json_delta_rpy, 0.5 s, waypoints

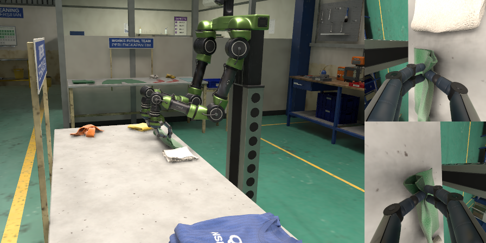R 434 -139 881, -56 1 -83, -83 4 56, 0, tips 0 -8 144, 12 6 146, -12 7 147. L 439 89 880, -56 1 -83, 83 -2 -56, 0, tips 0 7 143, 12 -8 146, -12 -7 144. Base. Camera 1031 1957 1441, -33 -91 -23, -94 34 1

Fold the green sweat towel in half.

{"right": {"position": {"x": 40.2, "y": -1.1, "z": -32.1}, "rotation": {"roll": 0.2, "pitch": 6.8, "yaw": 0.1}, "thumb": {"thumb_x": 0.0, "thumb_y": 23.9, "thumb_z": -14.0}, "index": {"index_x": 0.0, "index_y": -19.0, "index_z": -9.7}, "middle": {"middle_x": 0.0, "middle_y": -20.9, "middle_z": -10.8}}, "left": {"position": {"x": 39.6, "y": -0.3, "z": -32.1}, "rotation": {"roll": 0.1, "pitch": 6.9, "yaw": 0.0}, "thumb": {"thumb_x": 0.0, "thumb_y": -21.5, "thumb_z": -12.5}, "index": {"index_x": 0.0, "index_y": 20.2, "index_z": -10.3}, "middle": {"middle_x": 0.0, "middle_y": 15.4, "middle_z": -7.6}}, "base": {"forward": 0.0, "left": 0.1, "turn_left": 0.0}}
